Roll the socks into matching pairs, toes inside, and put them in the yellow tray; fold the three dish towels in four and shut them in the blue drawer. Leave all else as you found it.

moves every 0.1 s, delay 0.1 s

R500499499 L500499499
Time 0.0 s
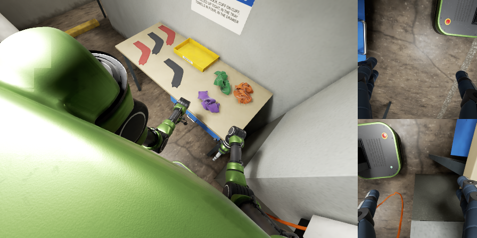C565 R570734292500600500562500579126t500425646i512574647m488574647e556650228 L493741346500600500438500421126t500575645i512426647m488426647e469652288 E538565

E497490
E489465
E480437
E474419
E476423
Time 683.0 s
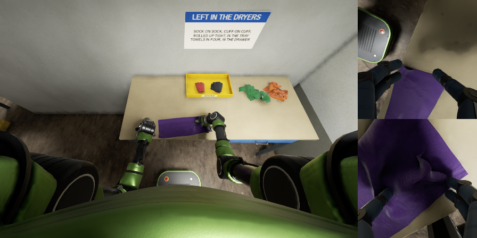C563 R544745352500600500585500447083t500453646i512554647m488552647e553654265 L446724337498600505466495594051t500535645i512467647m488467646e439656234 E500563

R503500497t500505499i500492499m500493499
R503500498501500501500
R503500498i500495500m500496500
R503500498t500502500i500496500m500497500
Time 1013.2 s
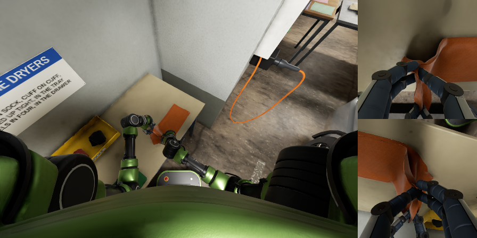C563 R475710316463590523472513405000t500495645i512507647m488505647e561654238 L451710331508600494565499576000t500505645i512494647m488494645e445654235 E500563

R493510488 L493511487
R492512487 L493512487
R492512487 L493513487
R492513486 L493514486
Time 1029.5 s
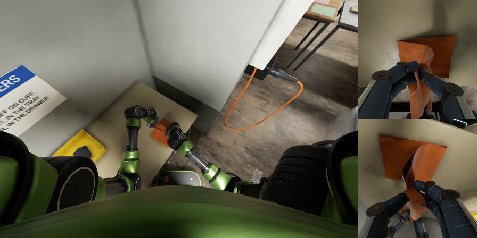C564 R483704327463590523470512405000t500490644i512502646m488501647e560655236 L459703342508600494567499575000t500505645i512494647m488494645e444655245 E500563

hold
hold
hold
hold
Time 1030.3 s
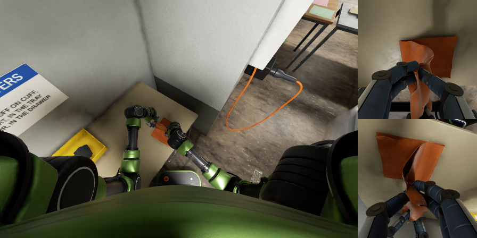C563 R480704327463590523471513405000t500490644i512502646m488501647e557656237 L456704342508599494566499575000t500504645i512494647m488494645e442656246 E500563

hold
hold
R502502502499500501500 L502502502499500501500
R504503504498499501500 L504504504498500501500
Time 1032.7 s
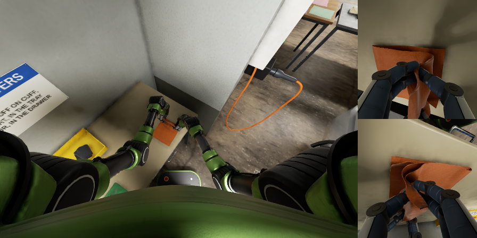C563 R495724347449586497484488402000t500490644i512502646m488501647e553653253 L471724362488595473559529576000t500504645i512494647m488494645e453646280 E500563

hold
hold
hold
R499497496 L498496497500501500500
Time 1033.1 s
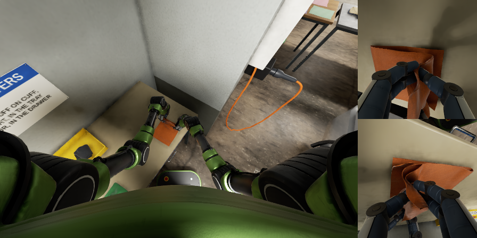C563 R496725347449586497484487402000t500490644i512502646m488501647e553653254 L472725362487596474558529576000t500504645i512494647m488494645e453646281 E500563

R497493494501501499500 L496493494501501499500
R494488490502501498500 L493488490502502498500
R492484487503502498500 L491484486503502497500
R490480483504502498500 L489481483503503496500
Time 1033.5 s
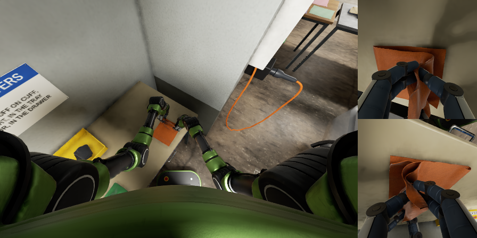C563 R494723346450586499483489402000t500490644i512502646m488501647e553653252 L470723361488596475560528575000t500504645i512494647m488494645e452647279 E500563

R489479481504502498500 L488479481503503495500
R488478480505502497500 L487479481504504495500
R488479480504502497500 L487479480504504495500
R488479480504502498500 L487479479503503495500
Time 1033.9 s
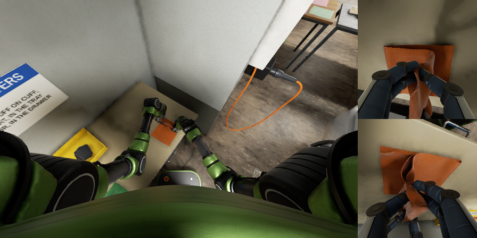C563 R488720339452588504480493402000t500490644i512502646m488501647e551656245 L464719355491597479564522574000t500504645i512494647m488494645e446653269 E500563

R488479479504502498500 L486479479502501495500
R488478479503502498500 L486479478501500495500
R487478478503502498500 L486478478501500494500
R487479477503502498500 L486479478501500494500
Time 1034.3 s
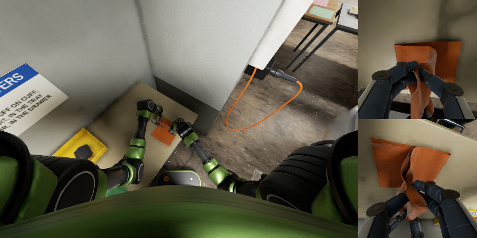C563 R487710335455589508478498402000t500491644i512502646m488501647e558653243 L463710350497598481565516574000t500504645i512494647m488494645e448652262 E500563

R486480477503502499500 L485480477501500494500
R486482477503502499500 L485483477501500495500
R486486476503502498500 L485486476501499495500
R486490476503502498500 L485490476501499495500
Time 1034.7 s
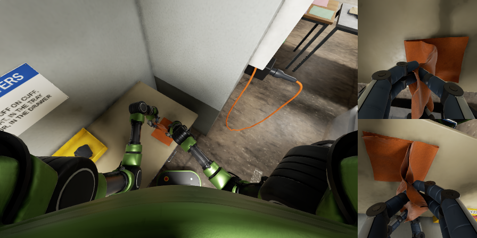C563 R480708326457589512475501403000t500491644i512502646m488501647e557656238 L456707342503598483567511573000t500504645i512494647m488494645e442656253 E500563

R486494475504501498500 L484494476501499494500
R485497475504501498500 L484497475501500494500t500478487
R485498474503502498500 L483499474501500494500
R484499473503502498500 L483499474502499494500
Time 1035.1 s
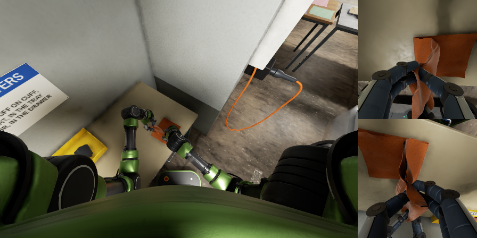C563 R475706319459590517474506404000t500491644i512502646m488501647e559656237 L451705335509598484567506574000t500504645i512494647m488494645e442656246 E500563

R484499472503502498500 L483500473502499494500
R484500472503502498500 L483500473501499494500
R484499472503502498500 L483499473501499495500
R484499473503501499500 L484500473501499495500
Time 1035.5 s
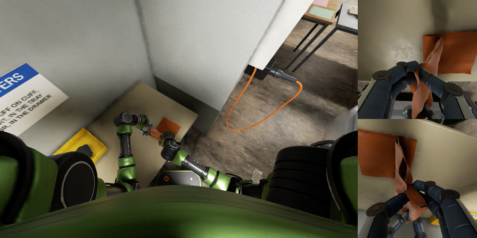C563 R470706311462590521471510405000t500491644i512502646m488501647e560656238 L446705327516598486566500575000t500504645i512494647m488494646e443656238 E500563

R484500474503501499500 L484500474500500495500
R485502474 L484502475499500495500
R485505475 L484505475498500495500
R486508475 L485509476498500496500
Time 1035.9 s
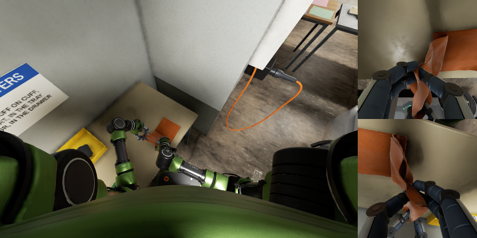C563 R464706303463590524470513405000t500491644i512502646m488501647e560656240 L440706319522596485566496575000t500504645i512494647m488494646e447655233 E500563

R486511476 L486512476498500496500
R487513477 L486514478497500496500
R488515479 L487515479497500496500
R490513482 L489513483
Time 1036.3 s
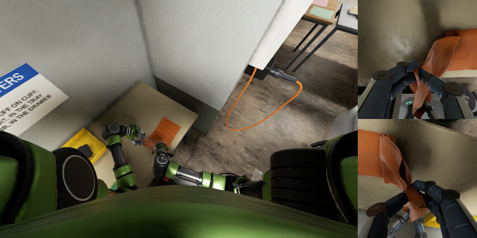C563 R461709297463590524470513405000t500491644i512502646m488501647e558656241 L436709313526595483565495575000t500504645i512494647m488494646e449655231 E500563

R492511486 L492511486498500498500
R495507490 L495507491
hold
hold
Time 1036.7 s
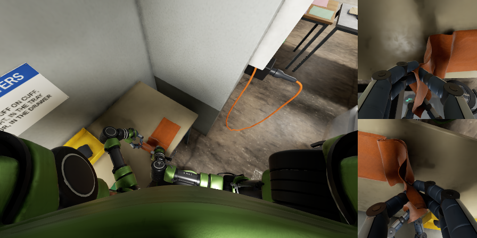C563 R458713293463590524470513405000t500491644i512502646m488501647e557656242 L434713309529594482565495576000t500504645i512494647m488494646e450655231 E500563

hold
hold
hold
R503499503 L502498503
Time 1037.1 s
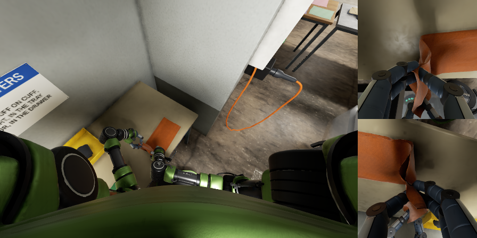C563 R458713292463590524470513405000t500491644i512502646m488501647e556656242 L434713308529594481565495576000t500504645i512494647m488494646e450655231 E500563

R505498506 L505498506501500502500
R508498511499500500500 L508497511501500503500
R511497515 L511497515501499504500
R513497518499499501500 L513497518501499505500
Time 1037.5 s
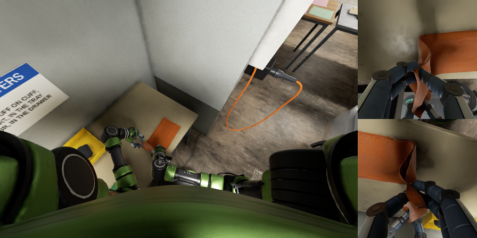C563 R459713295463590523471512405000t500491644i512502646m488501647e557656242 L435713310527595482565496576000t500504645i512494647m488494646e449655231 E500563

R515497520499499501500 L514497520501499506500
R515498521499499501500 L515497521501499506500
R516498522499499501500 L515497522502498506500
R515498522499499501500 L515498522502498506500
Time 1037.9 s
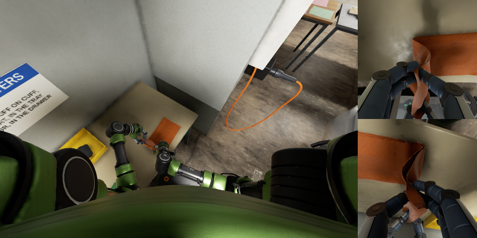C563 R463712301462590521471510405000t500491644i512502646m488501647e559656241 L439712317521596482565500576000t500504645i512494647m488494646e447655232 E500563

R515498522 L515498522502499506500
R515499522499500501500 L515499522501499506500
R516499522498499502500 L516499522501499506500
R516500522498499502500 L516500522500499505500
